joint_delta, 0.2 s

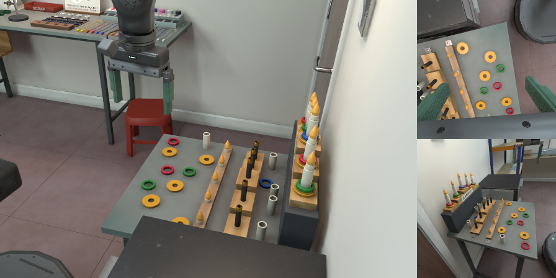R joints 71 34 59 0 88 -71, 181 -546 317, 0 0 -100, 0 100 0, 110. Torso joints 420. Base. Camera -416 -925 680, 78 30 -54, 38 -93 4

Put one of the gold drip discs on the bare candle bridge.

R500499501500500500500 B543463500
